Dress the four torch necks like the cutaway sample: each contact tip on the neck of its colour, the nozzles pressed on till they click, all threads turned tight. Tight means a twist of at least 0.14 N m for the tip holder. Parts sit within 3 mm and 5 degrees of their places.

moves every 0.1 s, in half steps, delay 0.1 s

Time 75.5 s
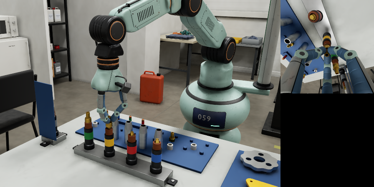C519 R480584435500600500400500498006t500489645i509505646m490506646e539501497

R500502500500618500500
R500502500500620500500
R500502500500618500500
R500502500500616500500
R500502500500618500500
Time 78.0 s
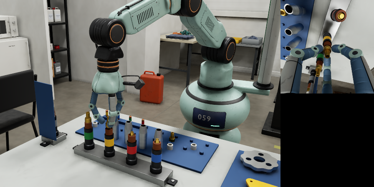C519 R480586436500600500444500417024t500480647i517510647m483510647e539501497

R500504500500384500500
R500504500500384500500
R500502500500384500500
R500502500500384500500
R500504500500384500500
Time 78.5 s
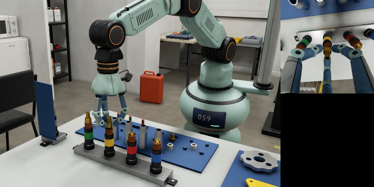C519 R480587436500600500550500413024t500480647i517510647m483510647e538501497

R500504500500384500500
R500502500500384500500
R500500500498382501500t500505500i495497500m504497500
R500500500498382501500
R500500500501392502500t500505500i495497500m505497500
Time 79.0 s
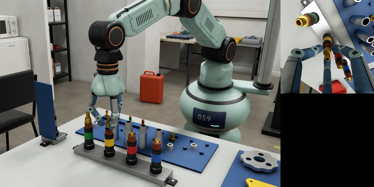C519 R480587436500600500600500506022t500481647i517510647m483510647e538502497

R500500500501430502500t500501500i495496500m501500500
R500500500500476500500t500504498i495496497m506498497
Rt500508496i490493493m511495494
Rt500509496
R500500500500508500500t500508496
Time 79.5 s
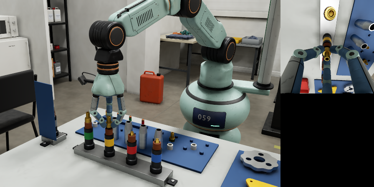C519 R480587436500600500583500556015t500484647i512508647m486507647e538502497

R500500500500550500500
R500500500500594500500i491494495
R500500500500612500500i490494495m510494495
R500500500500618500500t500509496i488494494m511492494
R500500500500618500500i486493493m512491493
